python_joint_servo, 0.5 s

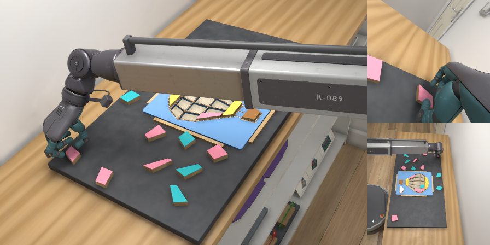R joints -2 83 264 35 -69 -71, 821 130 41, -1 0 -100, 43 90 -1, 13, tips 17 25 104, 17 71 105, 6 36 86, -9 31 78, -19 32 70. Torso joints 680. Base. Camera 194 697 830, 35 -65 -68, -91 -40 -8
arm.servo_j([-0.032, 1.453, 0.264, 0.607, -1.197, -1.242])
arm.gripper.move(0.013)
arm.move_thumb(0.017, 0.025, 0.104)
arm.move_index(0.017, 0.071, 0.105)
arm.move_middle(0.006, 0.036, 0.086)
arm.move_ring(-0.009, 0.031, 0.078)
arm.move_little(-0.019, 0.032, 0.070)
torso.move(0.680)
base.move(0.000, 0.000, 0.000)

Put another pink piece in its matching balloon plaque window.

arm.servo_j([-0.030, 1.453, 0.262, 0.609, -1.194, -1.247])
arm.move_thumb(0.017, 0.026, 0.104)
arm.move_index(0.017, 0.070, 0.105)
arm.move_middle(0.006, 0.036, 0.087)
arm.move_little(-0.018, 0.032, 0.070)
